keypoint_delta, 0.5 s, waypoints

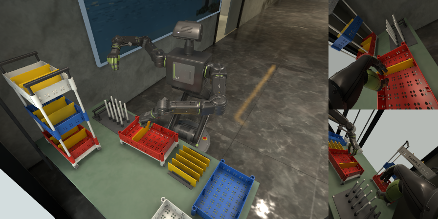R -361 601 1184, -3 92 -39, -7 -39 -92, 34, tips 15 22 124, 23 71 125, 6 72 125, -10 40 66, -21 39 60. L -127 803 798, -5 100 2, 95 6 -32, 17, tips 15 -31 124, 24 -63 125, 6 -62 125, -10 -41 62, -22 -40 56. Base. Camera 1002, -2 64 76, 100 2 0

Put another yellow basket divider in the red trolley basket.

R500500500500502505500499497t500500500i500500500m500500500r500500499l501500500 L650498431508500514498500469t500500500i500499500m500500500r500500503l501500502 B500500500
